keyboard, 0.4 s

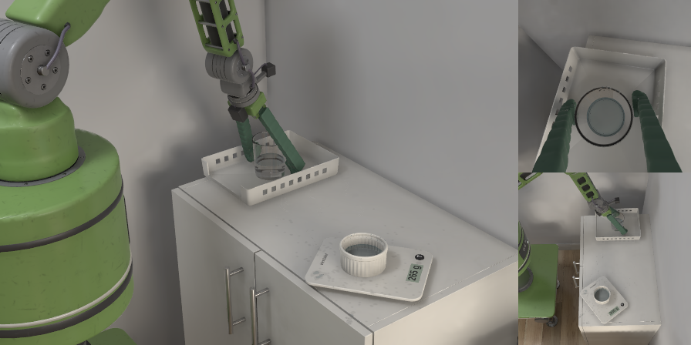R 6 901 1817, 28 89 37, 80 0 -61, 108. Camera 937, -1 46 89, 100 3 0

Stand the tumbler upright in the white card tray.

> a6 r26 s7
